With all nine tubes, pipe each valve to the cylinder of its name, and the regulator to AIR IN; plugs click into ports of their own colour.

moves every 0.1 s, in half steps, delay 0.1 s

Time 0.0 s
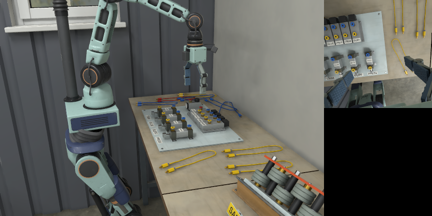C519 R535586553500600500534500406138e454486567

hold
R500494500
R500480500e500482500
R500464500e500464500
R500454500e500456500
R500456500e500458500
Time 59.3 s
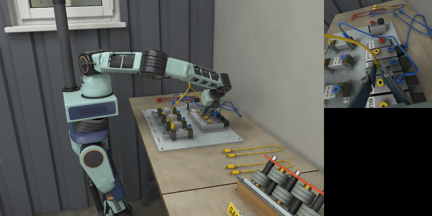C519 R553630605482570570596497527013e495551516

R501526498492502500500
R501512498496502501500
R500502500
R500496500498500501500
hold
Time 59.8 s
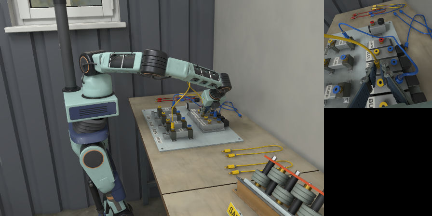C519 R553630605482570569596498527013e494550515

hold
R501498498502502501515
R501500498
R499504498
R501502498
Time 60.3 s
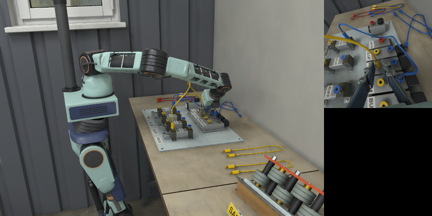C519 R553630605482570569596498527027e494550515

R504486487
R509468469
R512452453
R515444444
R516440440e483480487
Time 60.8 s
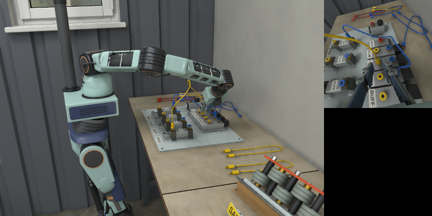C519 R555624599482570569596498526028e492547513

R515436442e484480489
R512428451e487472494
R510422465e490468499
R505428483
R502438494
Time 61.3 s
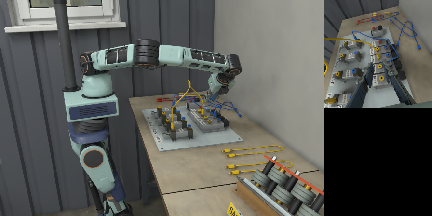C519 R558605585482570569596498526028e488540511

R501466498
R500490500
hold
hold
R500500500
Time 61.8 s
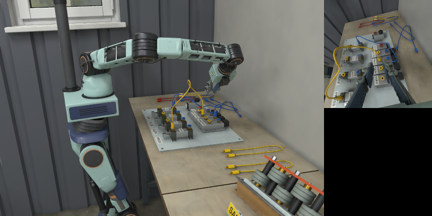C519 R558597585482570569596498527028e487535512

B501496498
B504490494
B507483490
B509476487
B511471484
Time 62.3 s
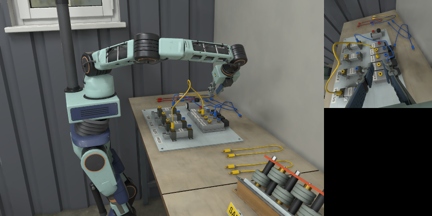C519 R562597578484570570597498525028e489535507

B512468482
B512467481
B512466481
B512468482
B511471484
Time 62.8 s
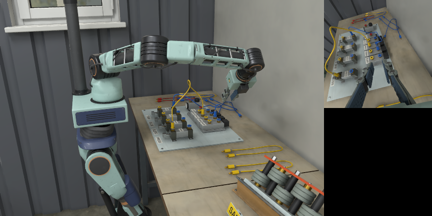C519 R574597553488570571598498518028e496536489

B509476487
B507483490
B504490494
hold
hold
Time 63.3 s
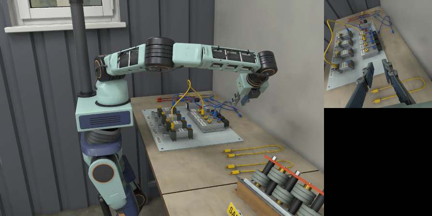C519 R580597539491570571599498514028e500536476

hold
hold
hold
R498500488490510498500
R496500473480522499500
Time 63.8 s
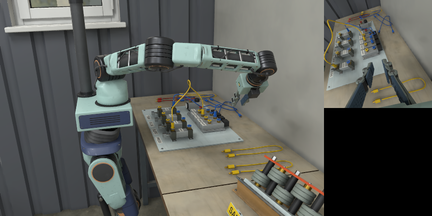C519 R580597539492570571599498513028e500536476

R492498460469534501500
R492502452461542502500
R492506450459544505500
R494508448458546509500
R496512449459546514500
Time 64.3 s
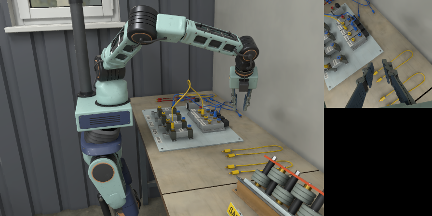C519 R578597528510589544598499479028e488514479

R496516447459546516500
R498520447460546520500
R500524447462548524500e548476565
R503528446463548526500e562502555
R501534443465548531500
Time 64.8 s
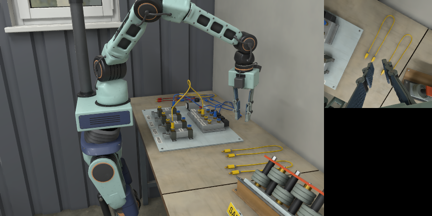C519 R578603513504600505579500439028e493499496

R501538445468546533500
R502542448472546536500
R505546446476546539500
R505548446478546539500
R503546454484538534500
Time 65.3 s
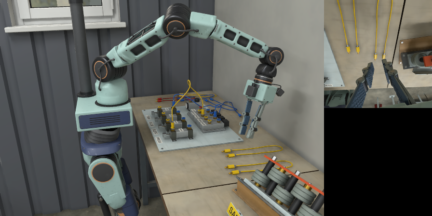C519 R579613498469594485545501411028e516514507

R500544462489532529500
R497542469490526523500
R496544477493518517500
R494536487496510512500
R495520493
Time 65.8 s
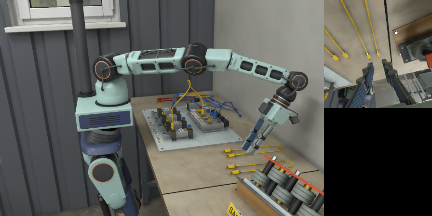C519 R579624489445583489520501402028e532547514

hold
R502500500500500500500
hold
hold
hold
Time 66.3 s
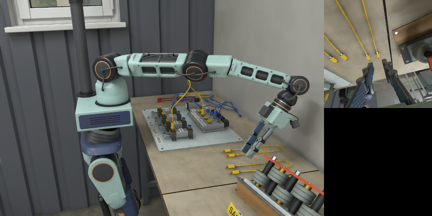C519 R578626489444582489519500402028e533554516

R488516498500492502500
R476534496499484504500
R468548495499480504500
R466554495497478506500
R471550493497482504500e492488485
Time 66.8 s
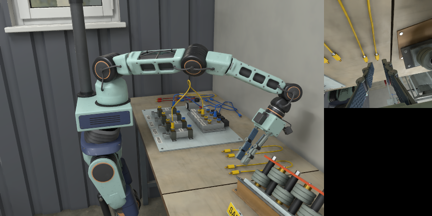C519 R573634488443580482531500405028e531548513

R479540495500488502500
R486530496
R492520499
R496512499
hold
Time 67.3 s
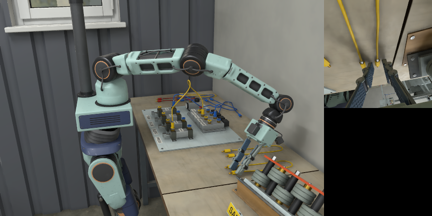C519 R569643487443579477538500407028e530547510

hold
R502500500500500500472
hold
hold
hold
hold
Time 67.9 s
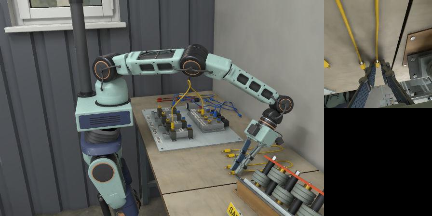C519 R569643487443579477538500407016e530548510

hold
hold
hold
hold
hold
R500500500500500500514
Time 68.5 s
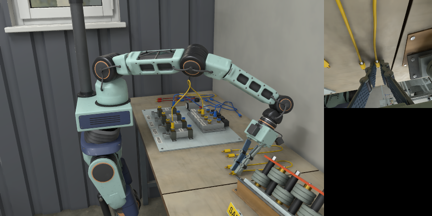C519 R569643487443579477538500407014e530548510

hold
hold
hold
R500498500
R500496500
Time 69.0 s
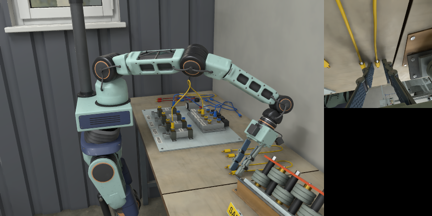C519 R569643487443579477538500407028e530548510

R504490503
R511478506
R519468507
R521464507
R515472505
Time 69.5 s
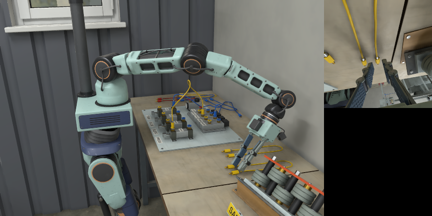C519 R572638488444579477538500407028e531547512

R508486503
hold
hold
hold
R493510495501510496500
R485520492503518494500
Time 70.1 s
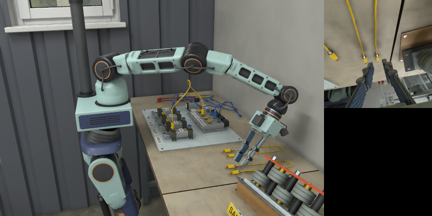C519 R573635489443579477538500407028e531547513

R482526489503518494500
R483530491501514494500
R486526496501508496500
R490522498
R496512499
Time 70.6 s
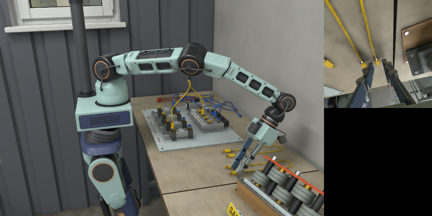C519 R569641487445582485525500403028e529546508

hold
hold
R500500500500500500472
hold
hold
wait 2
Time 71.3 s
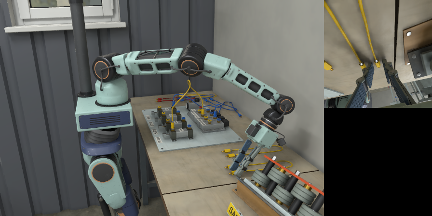C519 R568643486445582486525500403028e529547507

hold
hold
hold
hold
hold
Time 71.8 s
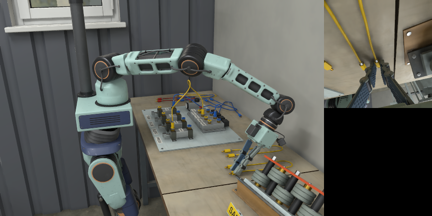C519 R568643486445582486525500403014e529547507

hold
hold
R500476502500498498500
R497450504501496494500
R495418507507490481500e454386470
R490400511511482469500e423350463
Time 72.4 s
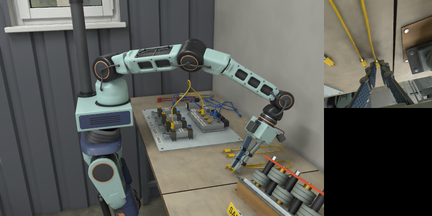C519 R568638487447583485527499404014e527540507

R483380516517476460500e392332466
R481374519521472457500e370342475
R479370517523470455500e355360483
R477372515527470456500e350388490
R480372513531470456500e351414494
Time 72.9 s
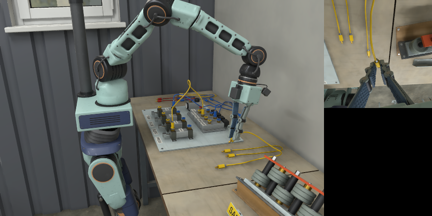C519 R564607491484598490549499413014e497499500

R480370511535470457500e357440493
R481370507537468459500e369466485
R483372505541466460500
R486372502543466460500
R486374500546468463500
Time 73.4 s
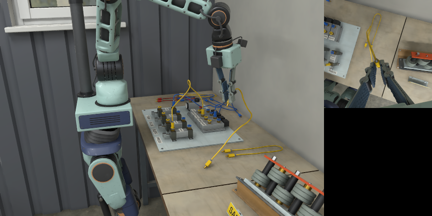C519 R558573494520596520572499430014e461484498

R486388498548468467500
R485416495547466471500
R481480491543466474500
R475544492540466480500
R478578513532466487500e507606418
